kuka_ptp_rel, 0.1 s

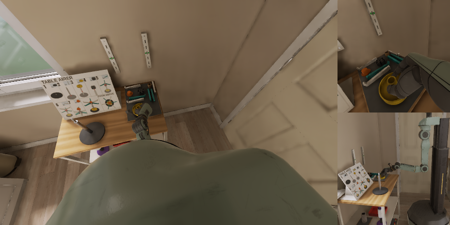R joints 4 -7 110 -24 -50 91, 627 -79 48, 72 26 -65, 33 -95 -1, 12, tips 19 33 149, 21 76 150, 8 52 86, -14 49 76. Torso joints 572. Base. Camera 89 -33 797, 45 -25 -86, -49 -87 0

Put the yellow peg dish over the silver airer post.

PTP_REL {A1 -0.24, A2 0.19, A3 1.65, A4 0.32, A5 -1.78, A6 -0.64}
GRIP(0.0)
SET_middle({middle_x 0.0, middle_y 0.0, middle_z -1.0})
SET_ring({ring_x 0.0, ring_y 0.0, ring_z -1.0})
